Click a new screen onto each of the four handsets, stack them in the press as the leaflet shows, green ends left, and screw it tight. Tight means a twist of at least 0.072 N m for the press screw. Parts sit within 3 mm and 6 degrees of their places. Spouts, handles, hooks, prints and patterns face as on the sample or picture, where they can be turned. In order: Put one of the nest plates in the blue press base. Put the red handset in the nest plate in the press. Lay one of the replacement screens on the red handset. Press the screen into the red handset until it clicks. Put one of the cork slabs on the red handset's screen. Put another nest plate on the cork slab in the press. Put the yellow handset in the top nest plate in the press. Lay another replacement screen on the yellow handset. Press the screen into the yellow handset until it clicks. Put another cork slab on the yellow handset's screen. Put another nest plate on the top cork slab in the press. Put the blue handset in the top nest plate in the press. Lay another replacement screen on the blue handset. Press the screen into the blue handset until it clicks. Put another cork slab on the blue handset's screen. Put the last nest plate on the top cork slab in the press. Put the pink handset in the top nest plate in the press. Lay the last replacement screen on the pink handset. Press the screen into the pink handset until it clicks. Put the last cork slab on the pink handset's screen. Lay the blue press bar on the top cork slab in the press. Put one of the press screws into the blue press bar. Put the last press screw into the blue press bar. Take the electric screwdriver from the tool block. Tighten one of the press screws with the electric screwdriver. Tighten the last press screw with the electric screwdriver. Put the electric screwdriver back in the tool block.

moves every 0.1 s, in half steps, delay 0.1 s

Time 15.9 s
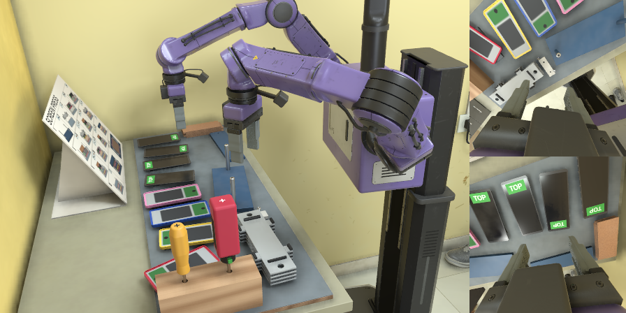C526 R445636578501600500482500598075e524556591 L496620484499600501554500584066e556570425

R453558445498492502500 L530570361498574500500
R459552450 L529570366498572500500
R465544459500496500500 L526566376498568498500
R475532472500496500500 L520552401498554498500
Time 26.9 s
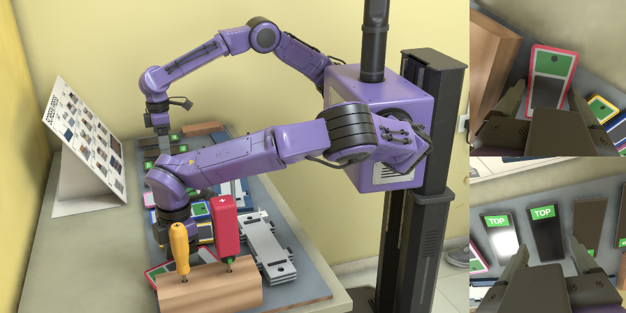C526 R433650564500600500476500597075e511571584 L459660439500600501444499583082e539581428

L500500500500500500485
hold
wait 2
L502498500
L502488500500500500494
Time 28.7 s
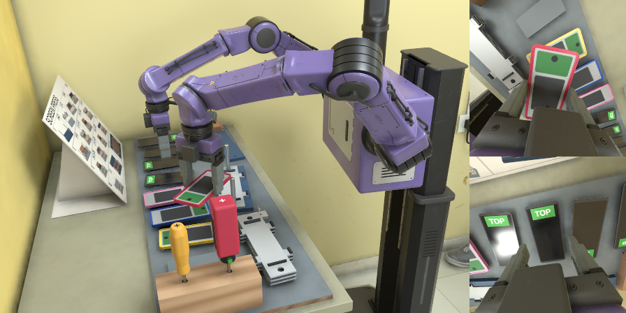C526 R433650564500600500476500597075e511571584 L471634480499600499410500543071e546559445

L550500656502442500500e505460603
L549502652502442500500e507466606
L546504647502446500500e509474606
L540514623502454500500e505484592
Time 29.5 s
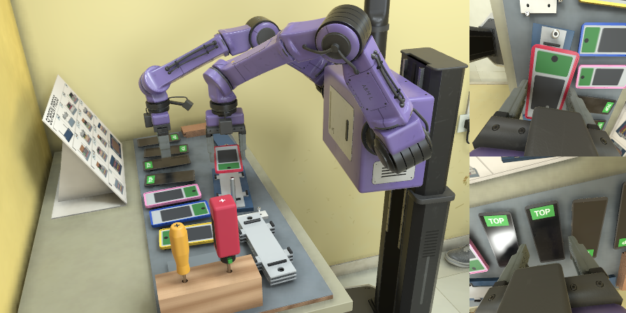C526 R433650564500600500476500597075e511571584 L484639521500600500400500492071e547550475

L500582502
L500568500
L500548500
L502526500
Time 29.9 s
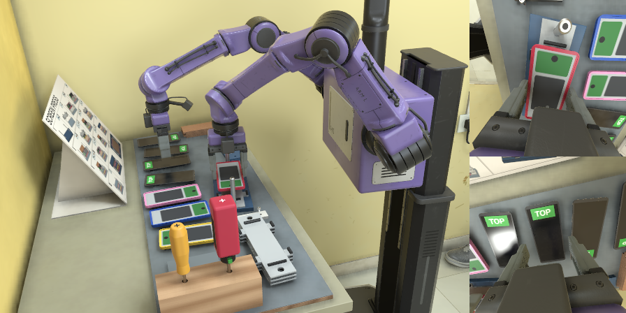C526 R433650564500600500476500597075e511571584 L484652521500600500400500491071e542553478

hold
hold
hold
hold
R500518500 L500506500
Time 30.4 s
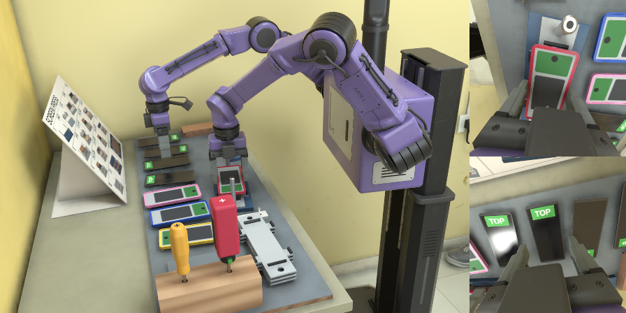C526 R433650564500600500476500597075e511571584 L484654521500600500400500491071e541554479

R502536500 L500514502
R502548502 L500520502498500498500e488510502
R500548502 L500520500
R500538502
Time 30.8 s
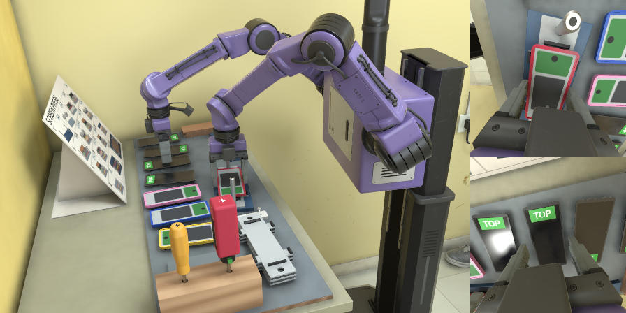C526 R434655564500600500476500597075e510572583 L484657521500600500400500491071e540555480

R500526500500500502500
R502514498 L502502500500500500500
hold
R500502500
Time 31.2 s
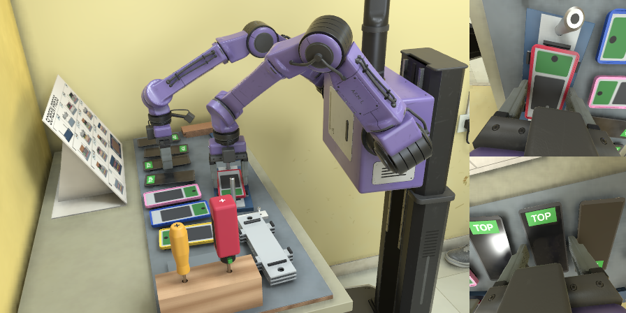C526 R434660564500600500476500597075e509574583 L484658521500600500400500491071e539555479

hold
hold
hold
L500500500500500500500
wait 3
R500500500500500500487 L500500500500500500510
L500500500500500500507
hold
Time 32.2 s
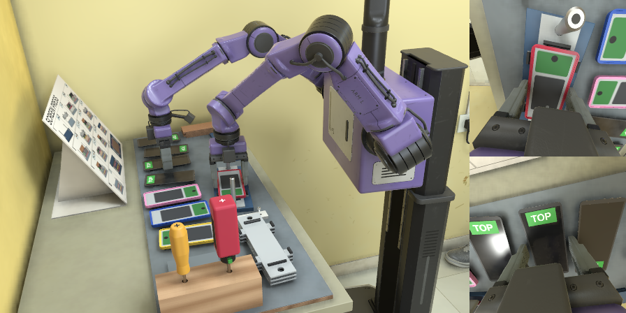C526 R434660564500600500476500597072e509574583 L484658521500600500400499491077e539555480

hold
hold
R500494500500500500496 L500494500
R500484500 L500488500
R502464500 L501472496500504498500
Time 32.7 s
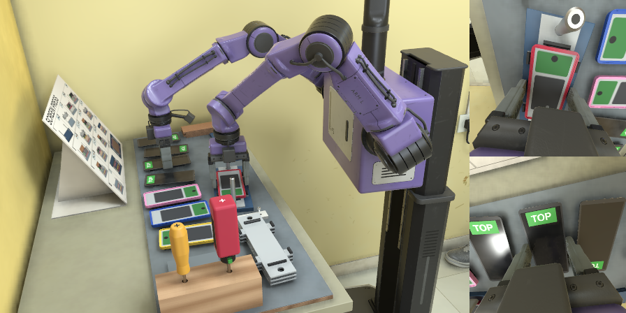C526 R434660564500600500476500597065e509574583 L484657521500600500400500491078e539555480

R504442497500498500500 L504456489500512498500
R513420490500490500500 L508442474500530500500
R525404478500480500500 L513436455500550500500
R541404463500468500500 L516432439500568500500e530490408
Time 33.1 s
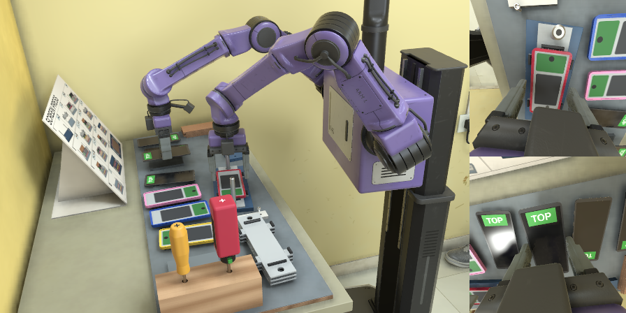C526 R434650564499600500473500596065e512570583 L484650519500600500400500501078e542553477

R555412451500456500500 L521432428500580500500e529498394
R565434441500446498500 L522436422500586500500e531506390
R573456436500440498500 L521444420500590500500e531514392
R576476433500438498500 L519458420498590500500e528524396
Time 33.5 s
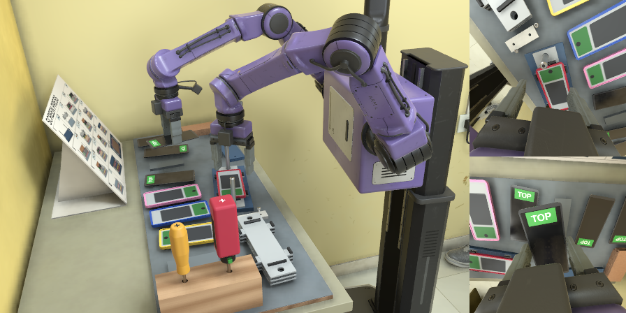C526 R444636556499600500450500586065e520562583 L488639507499600500410499545078e548552460

R578490433500436500500 L519474420498590498500
R578496433500436500500 L521488420498590498500
R578500433500436500500 L521496420500590498500
R578500431500436498500 L521498420500590500500e525554407
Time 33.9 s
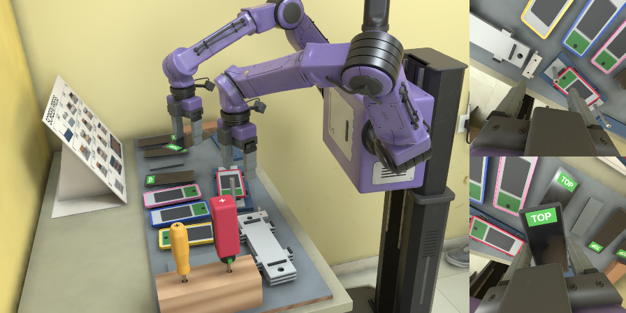C526 R457634545499600500422499562065e527556583 L492634494500600500445500583078e553557443

R578500431500436498500 L521500420500590500500e526560411
R578498431500436498500 L521500420498590500500e529564416
R576500433500436500500 L521502420498590498500e532564424
R575500437500440500500 L522502422498590498500e533566432
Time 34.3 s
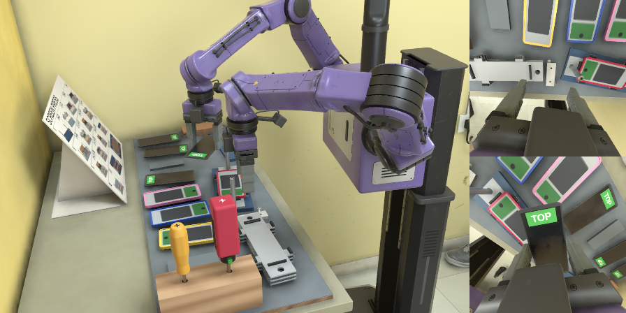C526 R470634533500600500404500529065e532553582 L495634480499600501494499600078e558566428

R569502440500444500500 L520502422498590498500e536566437
R557512450500454500500 L522502422498590500500e539572441
R543528463500464500500e493504497 L521502420498590500500
R527548477500478498500e476512502 L521508420498590500500
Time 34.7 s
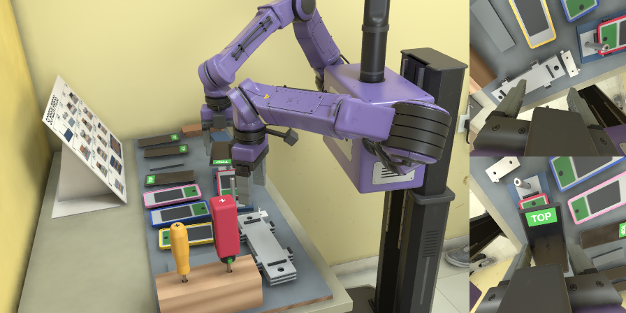C526 R481635524499600500400499498065e536551581 L499634467499600500545500589078e564578417

R514568488500488498500e467518499 L519518420498590498500
R505576495 L518528424498586498500
R502574500 L518536426498582498500
R500558500 L517534441500568498500
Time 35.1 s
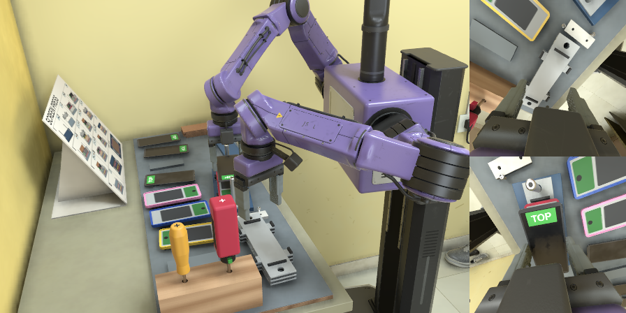C526 R484646522500600500400500491065e531554580 L502637454499600500583500556078e572591409

R500540500 L513528455500550498500
R500522502 L508516476500528498500
R500512502 L502506489498514500500
L502502498
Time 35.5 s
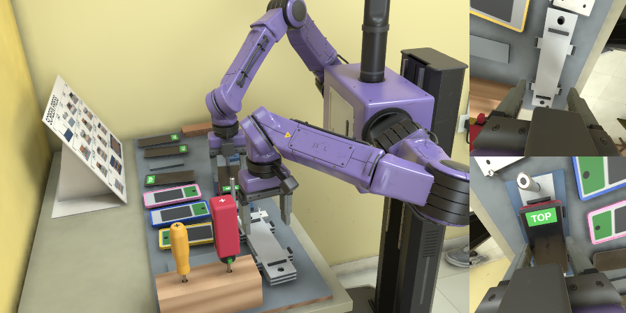C526 R484653521500600500400500491065e529556578 L505642447500600501595500531078e576600406

hold
hold
hold
R500506500
R500512500
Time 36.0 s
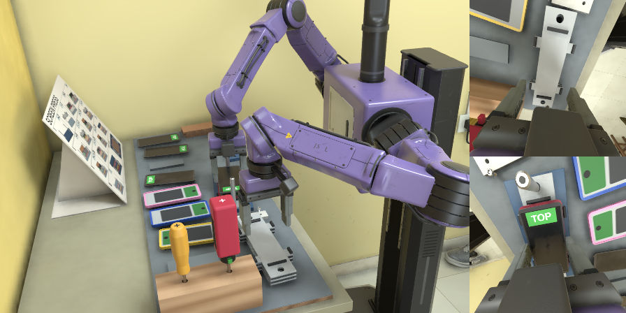C526 R484653522500600500400500491065e529556578 L505642447500600500596500529078e577600406

R500516500
R500514500
hold
R500504502
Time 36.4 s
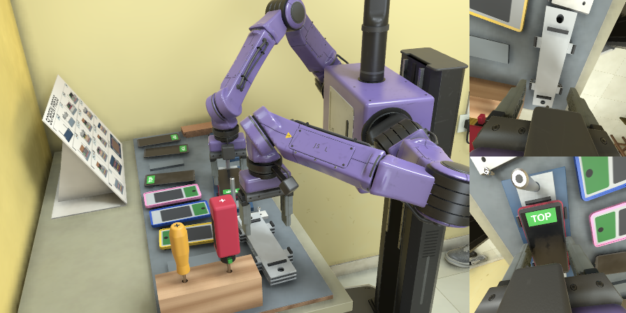C526 R484656521500600500400500491065e528557577 L505642447500600500596500529078e577600406

hold
hold
hold
R500500500500500500510
R500500500500500500506
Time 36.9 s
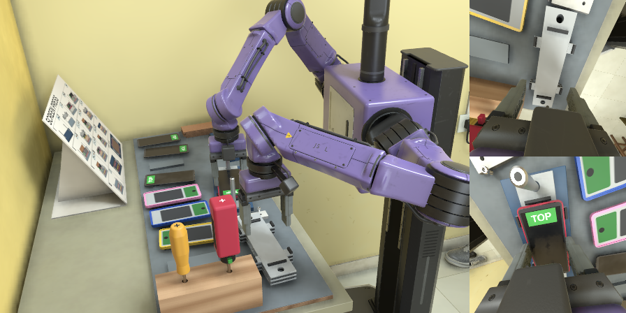C526 R484656522500600500400500491065e528557577 L505642447500600500596500529078e577600406

hold
hold
hold
R500494500
R500490500
